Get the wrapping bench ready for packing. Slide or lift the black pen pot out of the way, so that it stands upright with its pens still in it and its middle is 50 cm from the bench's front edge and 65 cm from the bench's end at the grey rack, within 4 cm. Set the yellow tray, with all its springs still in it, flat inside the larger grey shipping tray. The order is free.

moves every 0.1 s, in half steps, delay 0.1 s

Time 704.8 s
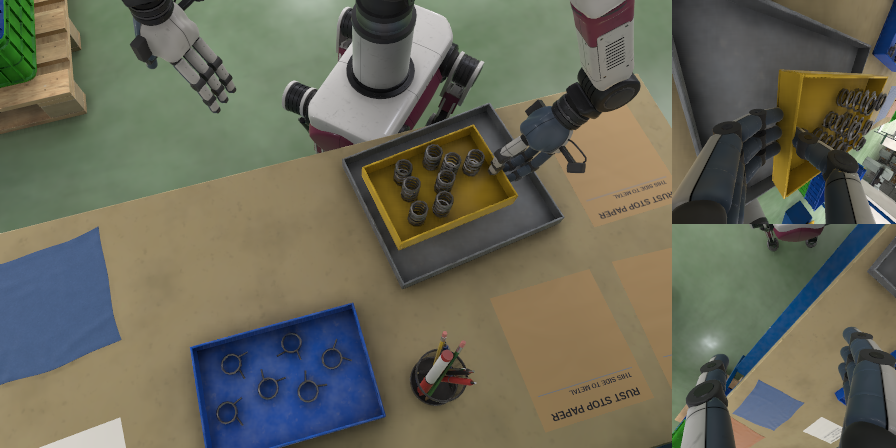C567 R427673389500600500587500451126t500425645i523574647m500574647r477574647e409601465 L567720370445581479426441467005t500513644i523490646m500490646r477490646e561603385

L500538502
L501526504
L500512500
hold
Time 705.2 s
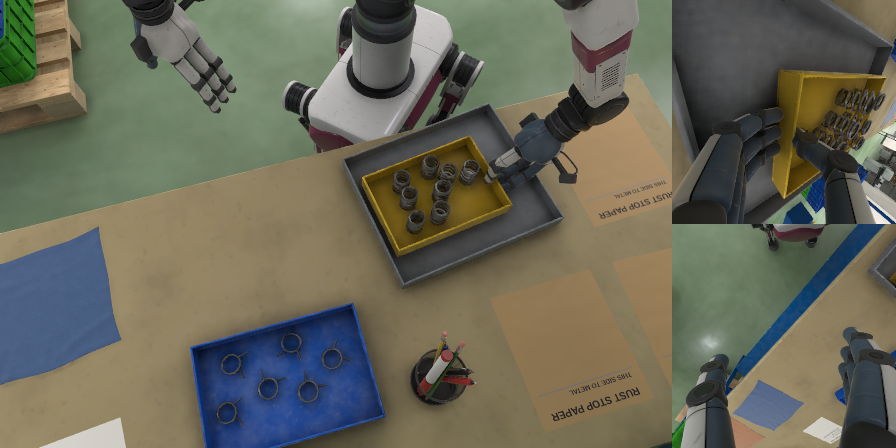C567 R428673389500600500587500451126t500425645i523574647m500574647r477574647e409601466 L567729370445581479426441467005t500513644i523490646m500490646r477490646e566609380

hold
hold
L500500502498500500500t500487494i500506498m500507497r500508497
Lt500499500i500501500m500501500r500501500
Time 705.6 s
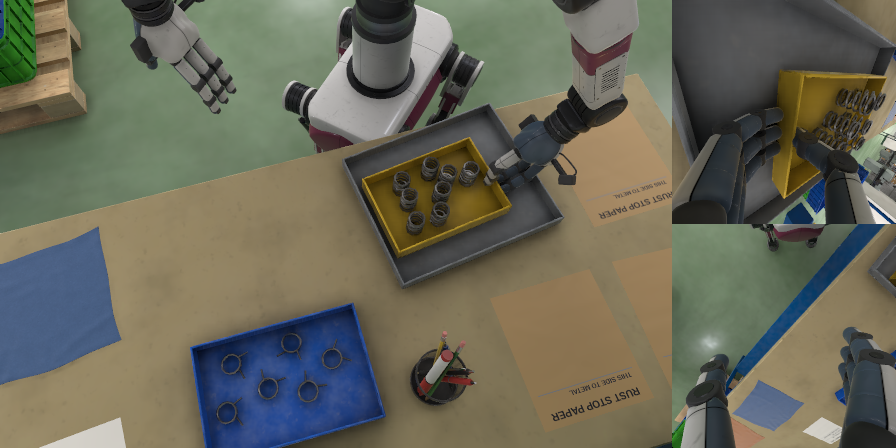C567 R427673389500600500587500451126t500425645i523574647m500574647r477574647e409601465 L568729370446581478426442467005t500513644i523490646m500490646r477490646e566610380

Lt500502500i500498500m500498500r500498500
Lt500503500i500497500m500497500r500497500
Lt500503500i500496500m500496500r500496500
L500500500t500505499i500494500m500493500r500493500
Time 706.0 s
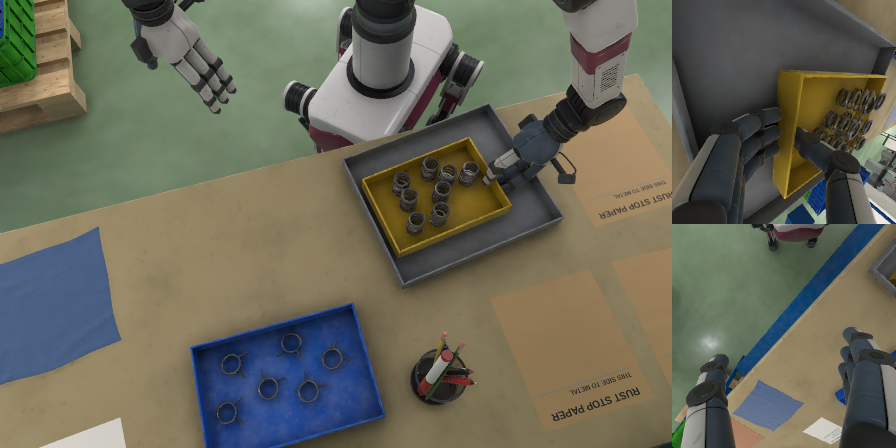C567 R428673389500600500587500451126t500425645i523574647m500574647r477574647e409601465 L567729370446581478426442467010t500516645i523488646m500488646r477488646e566610380

Lt500505499i500495500
Lt500503500i500496500
hold
Li500498501m500498501
L500492500i500498501
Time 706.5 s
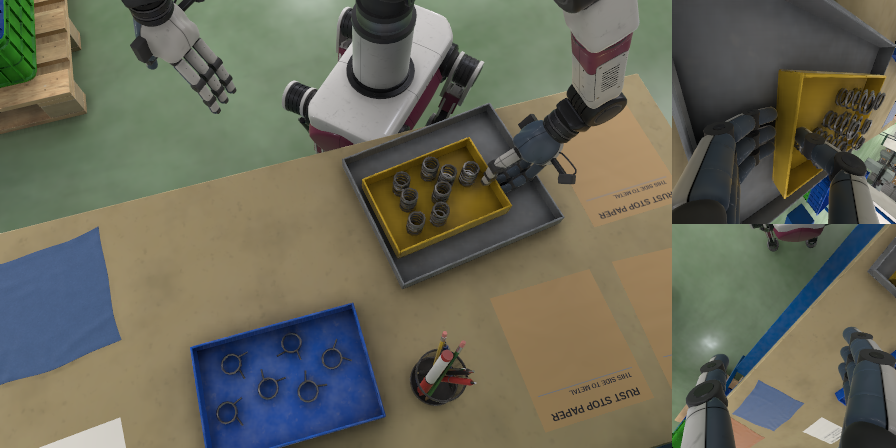C567 R427673389500600500587500451126t500425645i523574647m500574647r477574647e409601465 L567729370445581478426441467020t500520645i523483646m500483646r477483646e566610380

L500476500m500498501
L500456500m500499500
L500436500e458456531
L498420500503500496500t500503500i500496500m500497500r500496500e440448544
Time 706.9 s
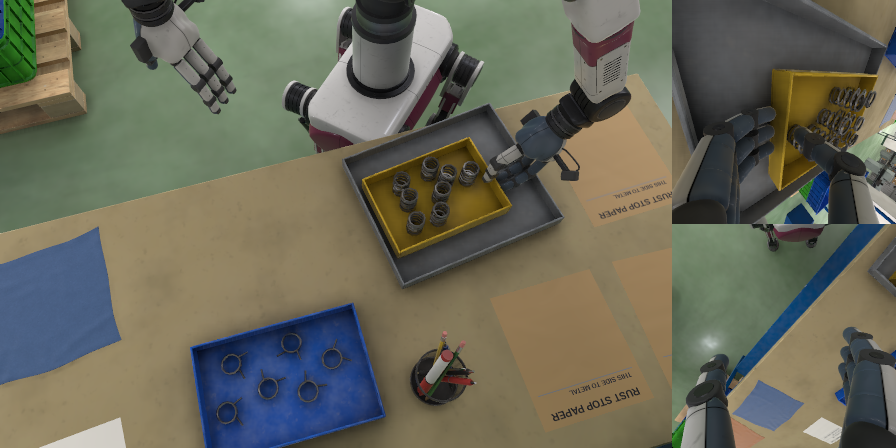C567 R427673389500600500587500451126t500425645i523574647m500574647r477574647e409601465 L568724370446581478426441467021t500520645i523482647m500481647r477482646e564606383

L498412500506500491500e419444557
L498410500507500485500t500507500i500493500m500493500r500492500e396460559
L496412497507500483500e375482552
L496424499507500483500t500506500i500494500m500494500r500494500e389500542
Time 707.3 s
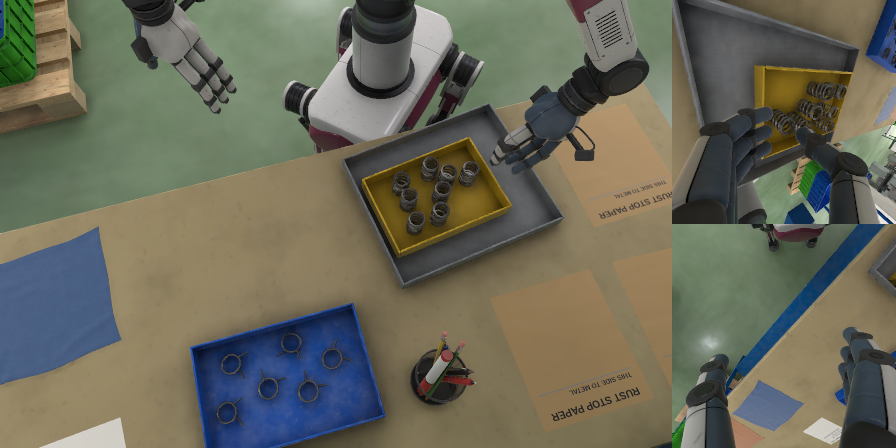C567 R428673389500600500587500451126t500425645i523574647m500574647r477574647e409601465 L568707370451585480422447465028t500523645i523478647m500478647r477478646e547596394

L498446500506502489500t500504500e430500531
L500470500503502494500i500498500e466498519
L500488498502500498500
hold
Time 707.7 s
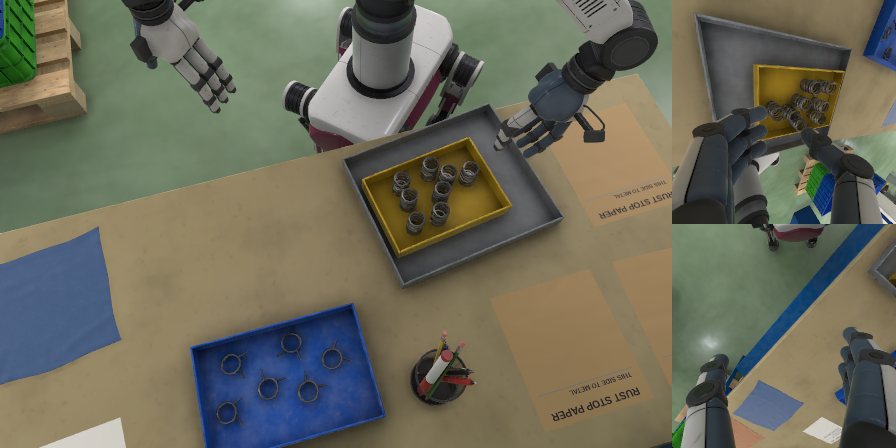C567 R427673389500600500587500451126t500425645i523574647m500574647r477574647e409601465 L567695370459590483418456464039t500529645i523472647m500472647r477472646e531595401

hold
hold
hold
hold
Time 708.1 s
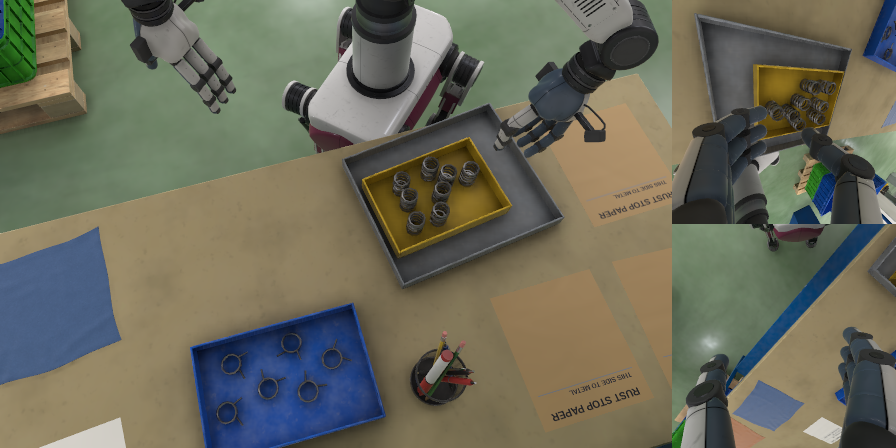C567 R427673389500600500587500451126t500425645i523574647m500574647r477574647e409601465 L567694370459590484418456463039t500529645i523472647m500472647r477472646e530595401

hold
hold
hold
hold
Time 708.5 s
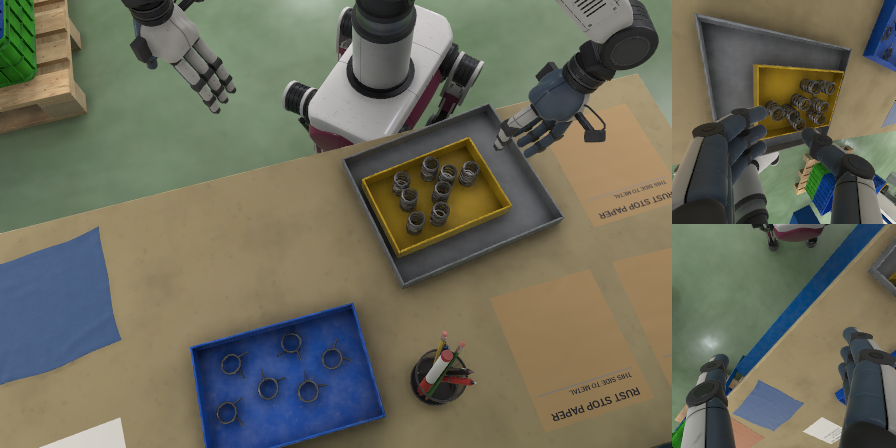C567 R427673389500600500587500451126t500425645i523574647m500574647r477574647e409601465 L567694370459590484418456464039t500529645i523472647m500472647r477472646e530595401

hold
hold
hold
hold
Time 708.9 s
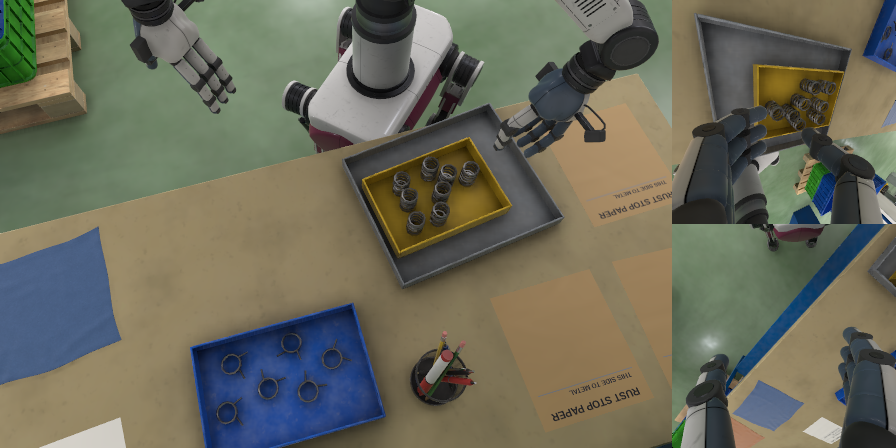C567 R427673389500600500587500451126t500425645i523574647m500574647r477574647e409601465 L567694370459590484418456464039t500529645i523472647m500472647r477472646e530595401

done
